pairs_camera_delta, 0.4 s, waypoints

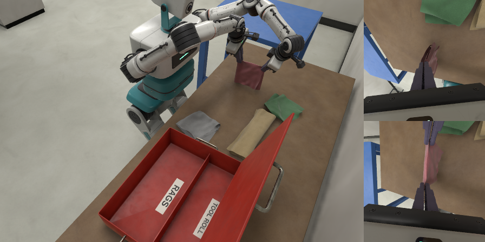R 290 -308 1239, 28 36 89, -53 83 -16, 4. L 398 -255 1193, -10 14 99, -52 84 -17, 3. Base. Camera 904, 1 -65 -76

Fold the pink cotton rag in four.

R: position x=+14 y=-15 z=+16 rotation rx=+4.5 ry=+2.6 rz=-2.1 grip=-1 | L: position x=+13 y=-15 z=+16 rotation rx=+4.5 ry=+2.4 rz=-2.0 grip=+1 | base forward=+0 left=+0 turn_left=+0.0
